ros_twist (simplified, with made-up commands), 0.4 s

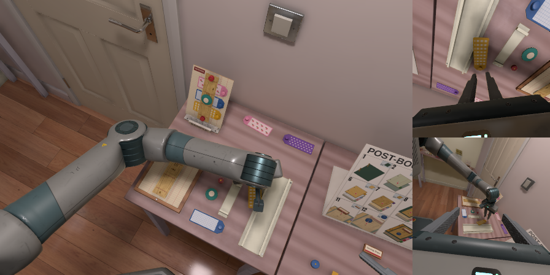R 460 -293 1116, 25 89 -38, 95 -16 26, 128. L 663 -24 833, 33 10 -94, -67 73 -16, 27. Base. Camera 309 -94 1735, 36 26 -89, 59 -81 0

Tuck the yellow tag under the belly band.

right_twist: {linear: {x: 0.000, y: 0.000, z: 0.000}, angular: {x: 0.00, y: 0.00, z: 0.00}}
right_gripper: {position: 0.128}
left_twist: {linear: {x: 0.002, y: -0.004, z: -0.008}, angular: {x: 0.00, y: 0.00, z: 0.00}}
left_gripper: {position: 0.027}
cmd_vel: {linear: {x: 0.000, y: 0.000}, angular: {z: 0.000}}
